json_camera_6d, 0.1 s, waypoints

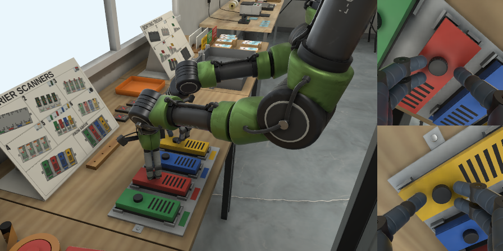R -43 33 1037, 4 87 49, 72 32 -62, 32, tips 0 -25 146, 12 24 146, -12 24 147. L -103 126 882, 2 87 48, -23 -47 85, 33, tips 0 26 146, 12 -24 146, -12 -24 147. Base. Camera 623, 0 -86 -52
{"right": {"position": [-0.043, 0.033, 1.037], "rotation": [0.697, -0.379, 0.608, 0.715, 0.319, -0.622], "gripper": 0.032, "thumb": [0.000, -0.025, 0.146], "index": [0.012, 0.024, 0.146], "middle": [-0.012, 0.024, 0.147]}, "left": {"position": [-0.103, 0.126, 0.882], "rotation": [-0.974, 0.130, -0.187, -0.226, -0.467, 0.855], "gripper": 0.033, "thumb": [0.000, 0.026, 0.146], "index": [0.012, -0.024, 0.146], "middle": [-0.012, -0.024, 0.147]}, "base": [0.000, 0.000, 0.000]}

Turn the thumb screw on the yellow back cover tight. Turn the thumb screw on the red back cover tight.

{"right": {"position": [-0.043, 0.038, 1.038], "rotation": [0.519, -0.441, 0.733, 0.855, 0.239, -0.461], "gripper": 0.032, "thumb": [0.000, -0.025, 0.146], "index": [0.012, 0.024, 0.146], "middle": [-0.012, 0.024, 0.147]}, "left": {"position": [-0.104, 0.131, 0.882], "rotation": [-0.898, 0.224, -0.379, -0.440, -0.441, 0.782], "gripper": 0.032, "thumb": [0.000, 0.025, 0.146], "index": [0.012, -0.024, 0.146], "middle": [-0.012, -0.024, 0.147]}, "base": [0.000, 0.001, 0.000]}
